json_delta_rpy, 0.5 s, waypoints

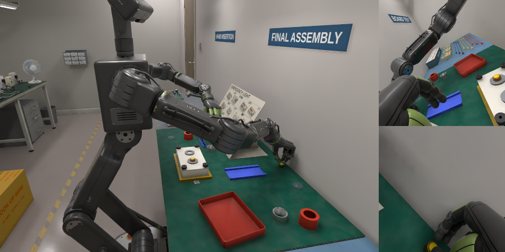R 659 -84 35, 11 0 -99, 97 22 11, 10, tips 17 38 121, 23 62 124, 6 65 123, -10 40 63, -21 40 57. L 386 136 147, -9 -45 -89, -14 89 -43, 61, tips 15 -9 125, 23 -85 126, 6 -84 125, -10 -40 66, -22 -39 60. Base. Camera 93 -901 564, 17 92 -37, 98 -18 -1

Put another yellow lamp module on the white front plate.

{"right": {"position": {"x": 2.1, "y": 0.5, "z": -15.3}, "rotation": {"roll": 0.3, "pitch": -1.2, "yaw": -2.6}, "grip": 0.34, "thumb": {"thumb_x": -1.8, "thumb_y": -15.1, "thumb_z": 3.6}, "index": {"index_x": 0.6, "index_y": 7.8, "index_z": 1.8}, "middle": {"middle_x": 0.1, "middle_y": 7.0, "middle_z": 2.7}, "ring": {"ring_x": 0.0, "ring_y": 0.0, "ring_z": 2.9}, "little": {"little_x": -0.1, "little_y": -0.4, "little_z": 2.7}}, "left": {"position": {"x": -0.4, "y": 0.0, "z": 0.2}, "thumb": {"thumb_x": 0.1, "thumb_y": 0.2, "thumb_z": 0.0}, "index": {"index_x": 0.0, "index_y": -0.4, "index_z": -0.8}, "ring": {"ring_x": 0.0, "ring_y": 0.0, "ring_z": 0.1}, "little": {"little_x": 0.2, "little_y": 0.2, "little_z": -0.1}}, "base": {"forward": 0.0, "left": 0.1, "turn_left": 0.0}}
